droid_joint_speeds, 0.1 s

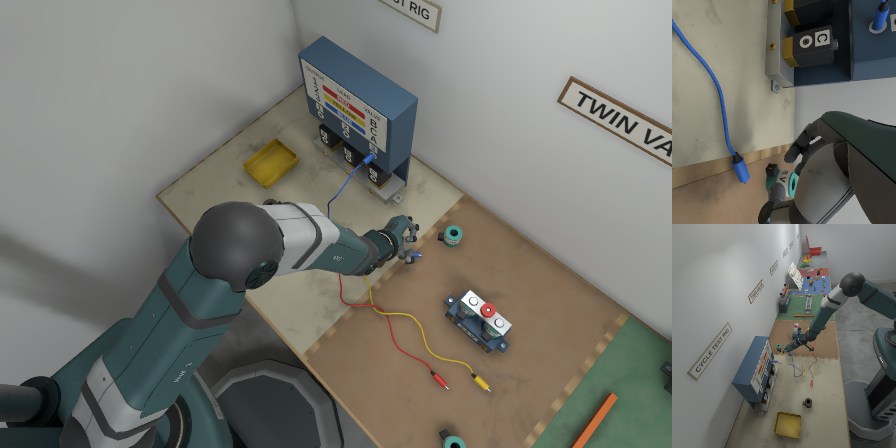R joints 3 50 108 -29 -51, 668 -46 910, 35 -49 -80, 81 58 0, 17, tips 17 25 107, 17 69 108, 6 43 74. Torso joints 727. Camera 322 -241 1803, 26 37 -89, 72 -69 -8

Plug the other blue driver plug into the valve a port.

[0.02, 0.19, -0.09, -0.10, -0.01, 0.82, 0.000, 0.000, 0.000, 0.000, 0.000, 0.000, 0.000, 0.000, 0.000, 0.000]
